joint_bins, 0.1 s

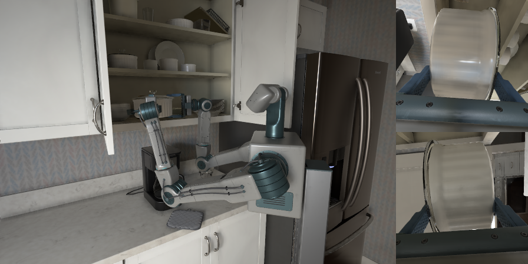R joints 65 13 121 48 -91 98, 603 -172 642, 80 60 -2, -1 -1 -100, 101. L joints 66 -15 102 51 -88 77, 633 -43 640, 42 -91 -1, 1 0 100, 101. Torso joints 927. Camera 86 943 712, 30 -94 -17, -95 -30 -1

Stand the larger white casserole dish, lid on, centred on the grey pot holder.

120 124 134 124 128 126 143 121 130 135 131 128 127 141 128
